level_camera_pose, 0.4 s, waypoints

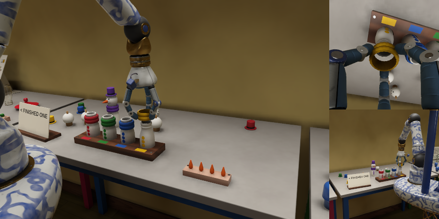R -71 260 754, 2 100 1, -73 1 68, 42, tips 0 -28 146, 25 14 146, -26 15 146. Base. Camera 392, -1 31 95, 100 4 0
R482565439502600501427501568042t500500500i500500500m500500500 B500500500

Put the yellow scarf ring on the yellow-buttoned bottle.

R482568439502600501427501568027t500515494i481489491m519489491
